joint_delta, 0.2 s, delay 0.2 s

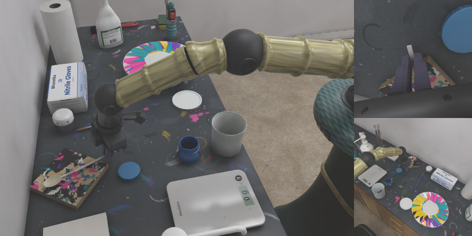R joints 2 72 -7 45 -2 54 -27, 772 -86 919, 17 -15 -97, -40 89 -21, 6. Torso joints 743. Camera 701 556 1622, -15 -72 -68, -98 21 -1

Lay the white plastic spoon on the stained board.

R500511500484500505500499
